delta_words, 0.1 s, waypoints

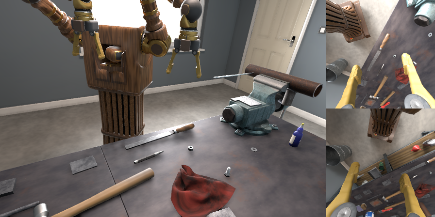R -283 160 753, 0 100 0, 96 0 -27, 100. L 90 194 696, -1 100 0, 96 0 -27, 100. Camera 457, 3 45 89, 100 -6 0

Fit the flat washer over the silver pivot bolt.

R right 0 L right 5 down 8 near 25 tipnear 4 ccw 2 tipleft 1
